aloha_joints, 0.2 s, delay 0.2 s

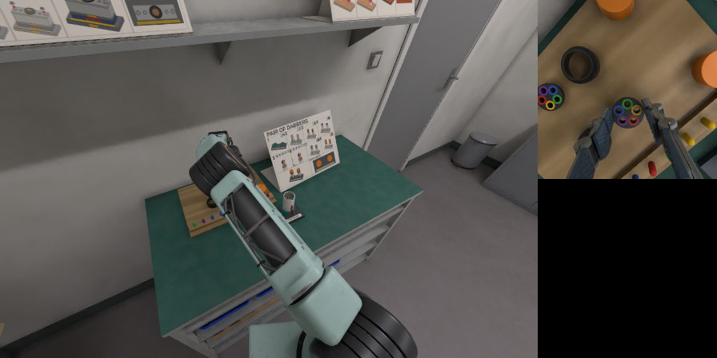R joints -39 70 -35 56 37 58 12, 660 265 58, 10 1 -100, -9 -100 -2, 47. Torso joints 396. Base. Camera 2 129 736, 72 -5 -69, -7 -100 0
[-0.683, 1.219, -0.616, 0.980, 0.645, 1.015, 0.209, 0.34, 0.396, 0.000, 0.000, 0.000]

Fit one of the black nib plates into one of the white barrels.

[-0.682, 0.996, -0.635, 1.332, 0.643, 0.924, -0.024, 0.30, 0.395, 0.000, 0.000, 0.000]
